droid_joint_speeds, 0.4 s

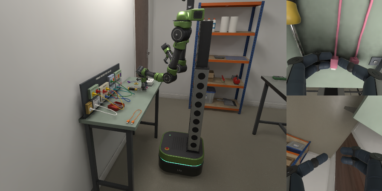R joints 43 -5 136 -53 -115 -99, 251 -518 1052, 9 -28 -95, 85 52 -7, 26, tips 0 -22 130, 12 21 131, -12 21 131. L joints -25 7 90 39 -87 114, 435 -30 860, -11 1 -99, -9 -100 0, 11, tips 0 15 128, 12 -13 130, -12 -14 130. Torso joints 702. Base. Camera -11 1794 1544, 23 -90 -37, -97 -25 0

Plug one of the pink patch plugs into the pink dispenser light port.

[0.00, 0.00, 0.00, 0.00, 0.00, 0.00, 0.79, 0.000, 0.000, 0.000, 0.000, 0.000, 0.000, 0.000, 0.000, 0.000, 0.00, 0.00, 0.00, 0.00, 0.00, 0.00, 1.00, 0.000, -0.007, -0.006, 0.000, 0.009, -0.005, 0.000, 0.007, -0.005, 0.000, 0.000, 0.000, 0.000]
